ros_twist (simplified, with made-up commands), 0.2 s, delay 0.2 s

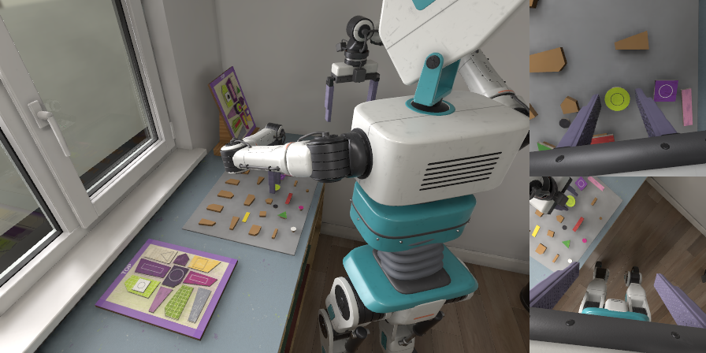R 370 40 1151, 0 0 -100, 0 -100 0, 128. L 519 259 787, 0 0 -100, 85 -53 0, 59. Base. Camera -491 485 1590, 80 -14 -59, -21 -98 -4

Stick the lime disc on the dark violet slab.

right_twist: {linear: {x: 0.000, y: 0.000, z: 0.000}, angular: {x: 0.00, y: 0.00, z: 0.00}}
right_gripper: {position: 0.128}
left_twist: {linear: {x: 0.000, y: 0.000, z: 0.004}, angular: {x: 0.00, y: 0.00, z: 0.00}}
left_gripper: {position: 0.037}
cmd_vel: {linear: {x: 0.000, y: 0.000}, angular: {z: 0.00}}
